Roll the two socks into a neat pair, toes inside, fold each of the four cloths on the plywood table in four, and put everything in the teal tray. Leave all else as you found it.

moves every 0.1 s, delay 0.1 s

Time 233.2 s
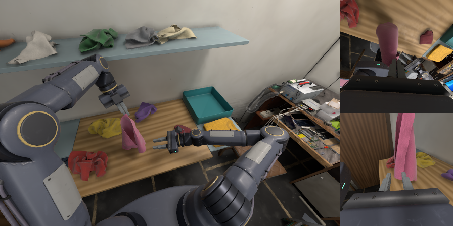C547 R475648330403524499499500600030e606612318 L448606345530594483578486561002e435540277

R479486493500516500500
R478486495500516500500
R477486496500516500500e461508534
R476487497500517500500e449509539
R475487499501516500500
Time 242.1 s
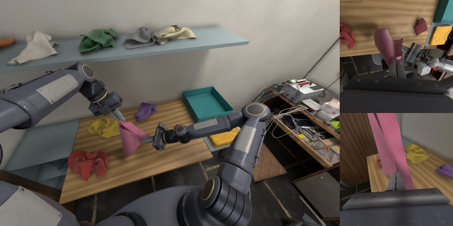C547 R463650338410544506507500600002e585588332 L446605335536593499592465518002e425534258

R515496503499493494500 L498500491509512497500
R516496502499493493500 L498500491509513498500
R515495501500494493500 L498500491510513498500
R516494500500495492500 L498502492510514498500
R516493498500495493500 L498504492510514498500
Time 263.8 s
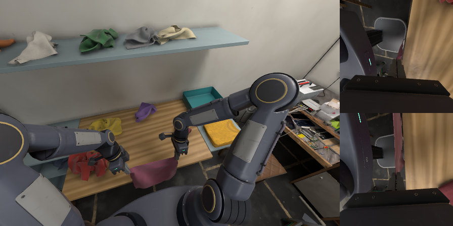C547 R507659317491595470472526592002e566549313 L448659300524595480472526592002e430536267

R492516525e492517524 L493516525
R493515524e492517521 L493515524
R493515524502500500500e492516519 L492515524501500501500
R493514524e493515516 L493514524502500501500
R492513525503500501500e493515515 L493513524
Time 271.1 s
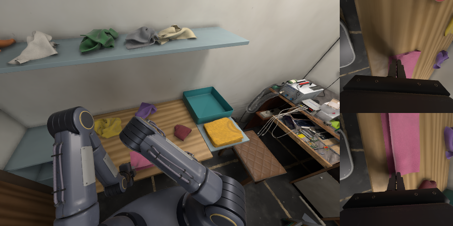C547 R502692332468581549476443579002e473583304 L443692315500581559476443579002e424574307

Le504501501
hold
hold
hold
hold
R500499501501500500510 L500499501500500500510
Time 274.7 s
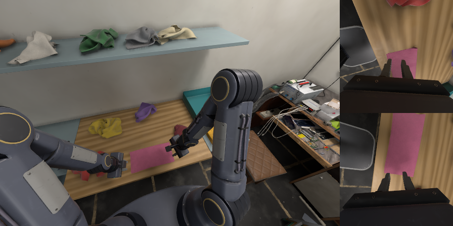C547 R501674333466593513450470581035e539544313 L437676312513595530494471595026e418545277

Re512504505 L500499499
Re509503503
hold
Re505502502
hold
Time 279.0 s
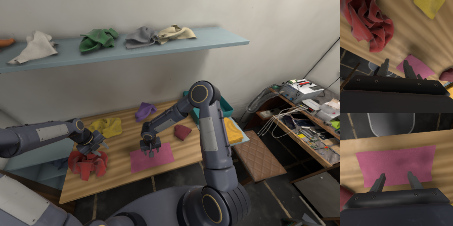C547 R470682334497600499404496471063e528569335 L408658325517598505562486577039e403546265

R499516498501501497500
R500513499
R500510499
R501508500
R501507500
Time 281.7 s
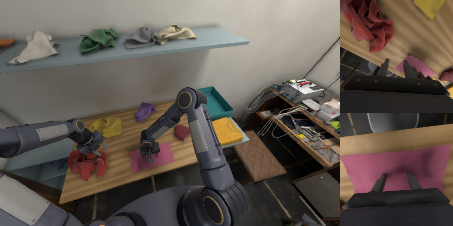C547 R469695334500600500404500472053e519576337 L408658325517598505562486577039e403547265

R501502499
R501502499500500500493
hold
hold
hold
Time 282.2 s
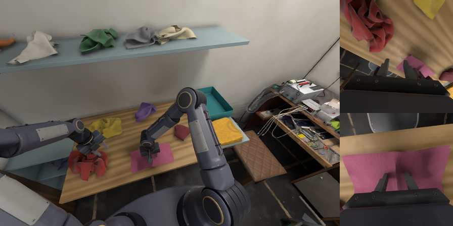C547 R469695334500600500404500472046e519576337 L408658325517598505562486577039e403547265

R501502499500500500494
hold
hold
hold
R501503499500500500493
R501502499
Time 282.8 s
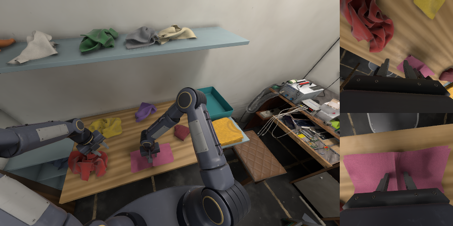C547 R469695334500600500404500472035e519576337 L408658325517598505562486577039e403547265

hold
hold
R501502499500500500494
hold
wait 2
R501503499500500500494
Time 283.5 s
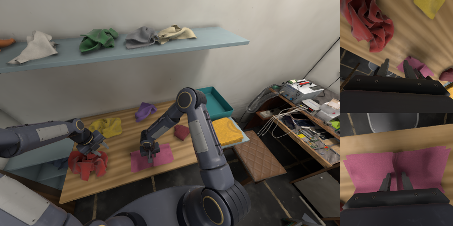C547 R469695334500600500404500472029e519576337 L408658325517598505562486577039e403547265

hold
R502502499
hold
R501502499500500500493
hold
hold
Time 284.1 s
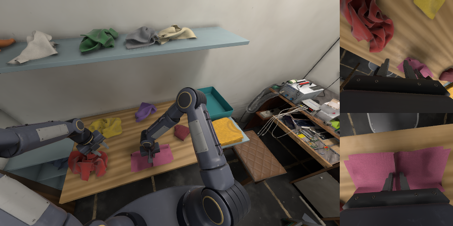C547 R469695334500600500404500472018e519576337 L408658325517598505562486577039e403547265

hold
R501502499500500500493
hold
hold
R501503499
R501503499500500500496
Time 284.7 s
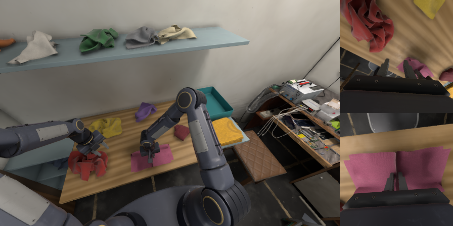C547 R469695334500600500404500472012e519576337 L408658325517598505562486577039e403547265

R501502499
hold
hold
hold
hold
R501502499500500500495
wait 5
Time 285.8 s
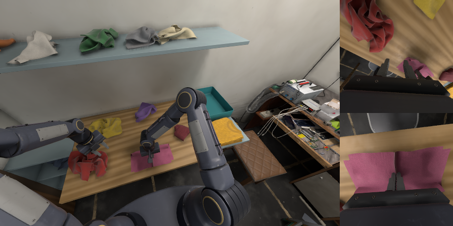C547 R469695334500600500404500472002e519576337 L408658325517598505562486577039e403547265

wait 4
R501503499
hold
R502502499
hold
hold
hold
R501493499
R502483499
R501476499
R501476499
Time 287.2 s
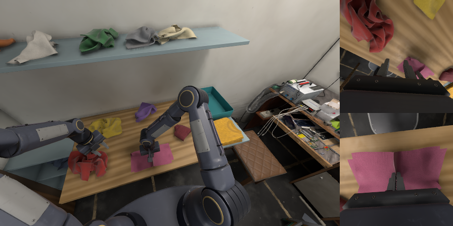C547 R470691333500600500404500472002e520574336 L408658325517598505562486577039e403547265

R501476500
R501477500
R501476499
R501477499
R501477500
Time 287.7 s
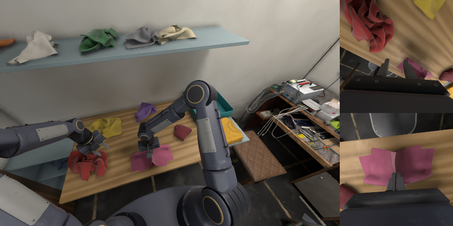C547 R470678333500600500404500472002e526566333 L408658325517598505562486577039e403546265

R501478499e510492496
R500477499e510492496
R500477499
R500477499
R501477499
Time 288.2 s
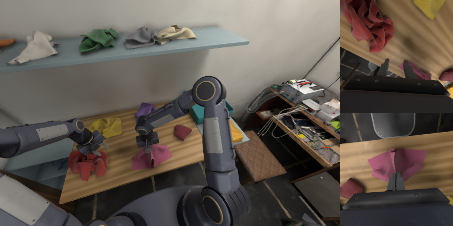C547 R469666333500600500404500472002e532559329 L408658325517598505562486577039e403547265

R501476500
R501477500
R501477500
R500477499
R500477499
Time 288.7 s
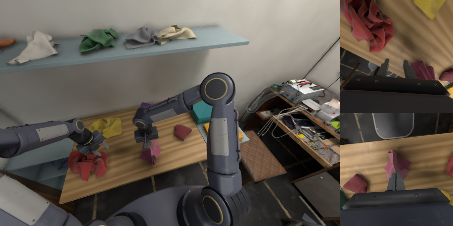C547 R469653334500600500404500472002e536554324 L408658325517598505562486577039e403547265

R501480499
R501487499
hold
hold
hold
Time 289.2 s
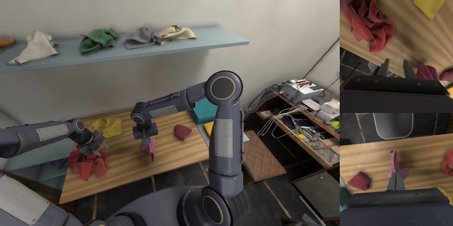C547 R469648334500600500404500472002e538552322 L408658325517598505562486577039e403547265

R501499499
hold
hold
hold
hold
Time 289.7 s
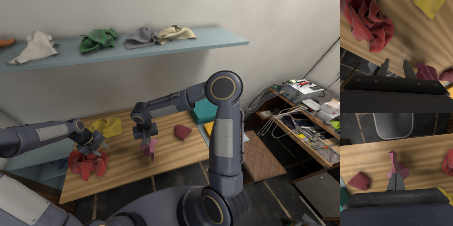C547 R470648334500600500404500472002e538552322 L408658325517598505562486577039e403547265

hold
hold
hold
hold
hold
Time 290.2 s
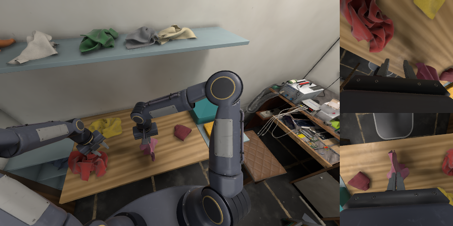C547 R470648334500600500404500472002e538552322 L408658325517598505562486577039e403547265

hold
R502497501499507500500e503502502 L504499500498497495500
R502494502498513501500 L507499501497493490500
R503493503497516502500 L508499501496492487500
R503493503497516502500 L509499500496492487500
R504493502497516501500 L508499500496492488500
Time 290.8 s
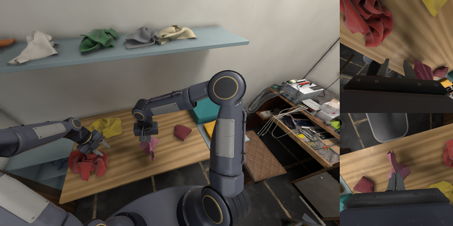C547 R470645335498600496400497493002e540551322 L411658326532595502551480584039e399550267

R503493502498516501500 L508499501496492488500
R503493503498516501500 L508498501496492488500
R503493503497517502500 L509499500496492487500
R504493503497517502500 L509499500497492487500
R503493502498516502500 L508499501497492488500
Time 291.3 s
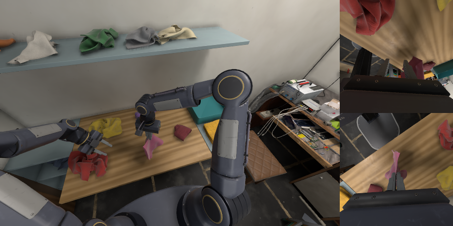C547 R472642337494600493403496523002e543549319 L415658326553585503533477592039e394555268

R503493502498516501500 L508499501496492488500
R503494502497516501500 L508499501496492488500
R503493503497516502500 L509499500496492487500
R503493503498516502500 L509498500496492487500
R503493502498516501500e506498498 L508499500496492488500e487514500
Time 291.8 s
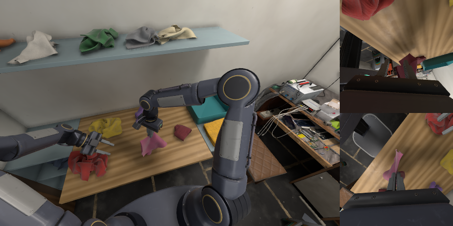C547 R473639338489599491414495550002e545547316 L419658327570571506514478597039e388561269

R503493502497516501500 L509499501496492488500
R504493503497516502500 L509499501497492487500
R504493503498516502500 L509498500497492487500
R503493502498516501500 L508498500496493488500
R503493502497516501500 L508499500496492488500
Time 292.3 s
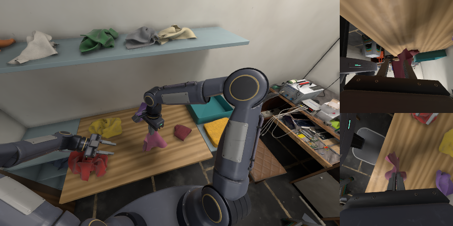C547 R474636340484598490431496572002e548546315 L423657328582556512497483599039e383566268

R503493503497516502500 L508499501496492488500
R503493503498516502500 L509499501496492487500
R503493502498516502500 L509499501496492487500
R503494502497516502500 L508499500497492488500
R504493503497516501500 L508499500497492488500
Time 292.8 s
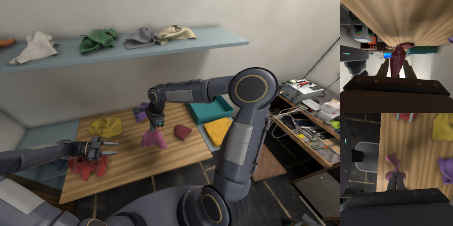C547 R475632342477597491457498591002e550543311 L427657329591535522478494597039e377575267

R504493503498515501500 L508499500496493489500
R502495501499509501500 L506499500497496493500
hold
R501500499500501500500
hold
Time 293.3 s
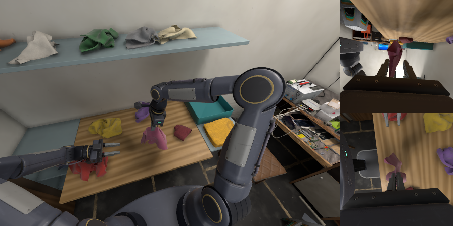C547 R476630343475597492471500596002e551542309 L429657329593526527471501596039e375578267

hold
hold
hold
hold
hold
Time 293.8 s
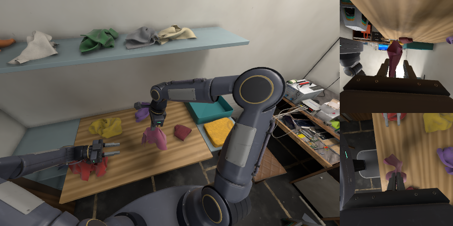C547 R476630343475597492471500596002e551542309 L429657329593526527471501596039e375578267

hold
hold
hold
hold
hold
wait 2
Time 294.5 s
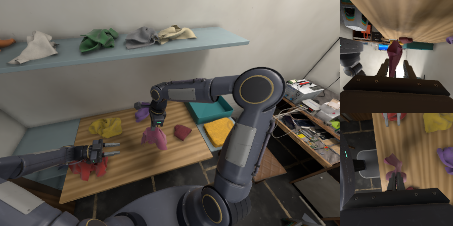C547 R476630343475597492471500596002e551542309 L429657329593526527472501596039e375578267

hold
hold
R501499501500504500500 L507498503501497500503
R500499502500508500500 L514496506501495499506
R500499503500510500500 L518495508500495500500
R500500503500510500500 L517496508500495500503
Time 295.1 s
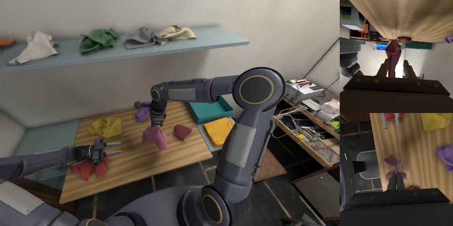C547 R475630344475597494478500598002e550541308 L433657331591525532467500594045e376578267

R500500503500510500500 L517496509500495500500
R499499503500510500500 L516496508500495500500
R499499503501510500500 L517495508500495500500
R500499503501509501500 L517495508500495500505
R500499503500510501500 L517496508501494499500
